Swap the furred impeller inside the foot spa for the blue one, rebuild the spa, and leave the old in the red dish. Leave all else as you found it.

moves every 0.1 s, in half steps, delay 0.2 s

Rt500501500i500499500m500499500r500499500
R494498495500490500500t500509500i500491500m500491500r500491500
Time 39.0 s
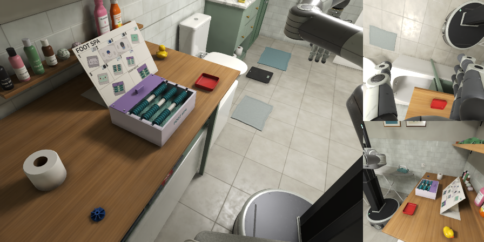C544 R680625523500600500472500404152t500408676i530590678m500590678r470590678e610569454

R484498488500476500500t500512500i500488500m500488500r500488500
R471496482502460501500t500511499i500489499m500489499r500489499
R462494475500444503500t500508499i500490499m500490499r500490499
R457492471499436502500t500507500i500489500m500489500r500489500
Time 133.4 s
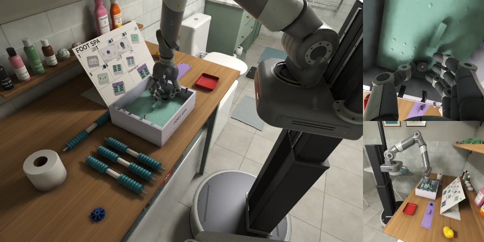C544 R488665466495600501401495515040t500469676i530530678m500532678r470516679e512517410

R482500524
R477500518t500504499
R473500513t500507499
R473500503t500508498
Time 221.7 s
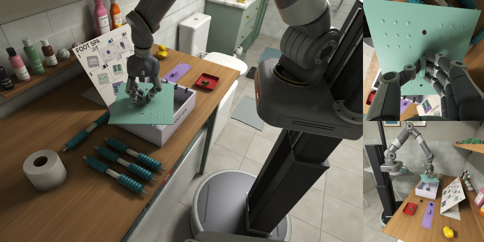C544 R473637429495600500401495511008t500482676i530513678m500514678r470511678e531497387

R526534583501550498500
R517540552500530500500
R508532523502514501500
hold
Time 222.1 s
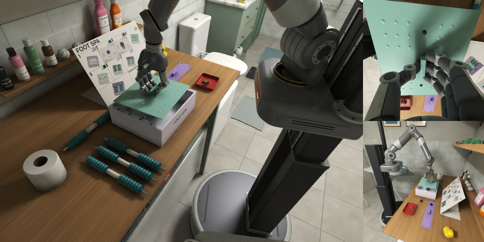C544 R479644448496600501412496547008t500482676i530513678m500514678r470511678e523503393

R501500498
hold
hold
R500506500502500501500
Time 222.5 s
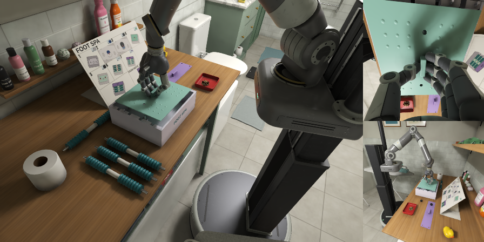C544 R479646448495600502413495549008t500482676i530513678m500514678r470511678e522504394

R500518500503498502500t500518492m500488495r500490496
R501536498
R500548500
R500546500e476530512
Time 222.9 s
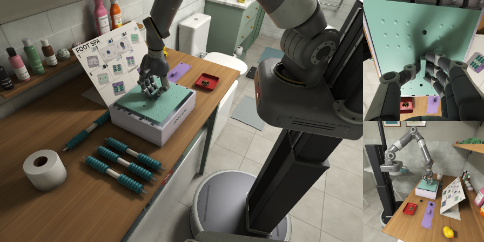C544 R479651448495600503412494548008t500482676i530513678m500514678r470511678e521506395

R500538500e481524509
R501520498e490514507
Re498502503
hold
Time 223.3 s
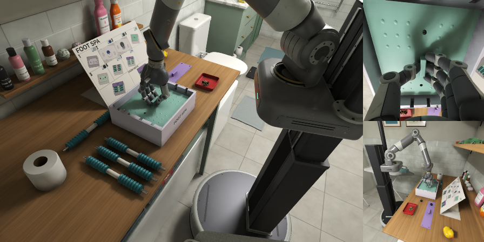C544 R479659448495600504412494548008t500482676i530513678m500514678r470511678e517511396

hold
hold
R502502501
R502508501
R500510500
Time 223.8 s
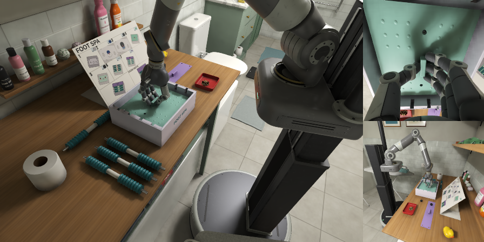C544 R479659448494600503412493548008t500482676i530513678m500514678r470511678e516511397

R500510500
R500510500
R500510500
R500508500
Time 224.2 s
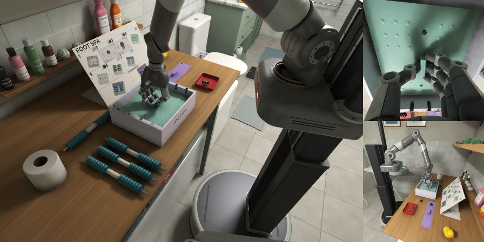C544 R479662448495600504412493548008t500482676i530513678m500514678r470511678e515513398

R500508500
R500510500
R500510500
R500506500
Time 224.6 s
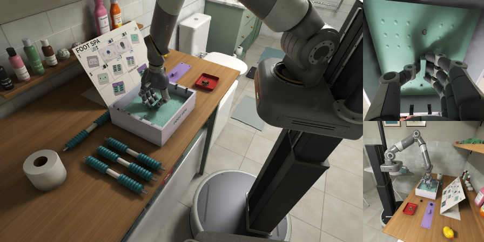C544 R479664448495600504412494548008t500482676i530513678m500514678r470511678e514515399

hold
hold
R502500501t500513495i500494498m500491496r500493497
Rt500504499i500498499m500497499r500498499
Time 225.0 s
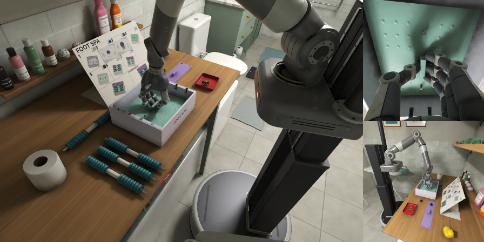C544 R479666448494600504412493548010t500481676i530514678m500515678r470512679e514515399

Rt500499500i500501500m500501500r500501500
Rt500498500i500502500m500502500r500502500
Rt500497500i500503500m500503500r500503500
Rt500496500i500505500m500505500r500505500
Rt500491500i500510500m500509500r500513500
Rt500494500i500508500r500511500
Rm500505500r500507500
hold
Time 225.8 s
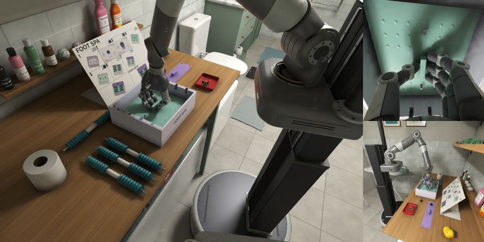C544 R479666448494600504412493548020t500477676i530519678m500520678r470517679e514515399

Ri500501500
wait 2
R500470500t500496500i500505500m500505500r500504500
R500436500t500494500i500506500m500506500r500506500
R501414498e541452468
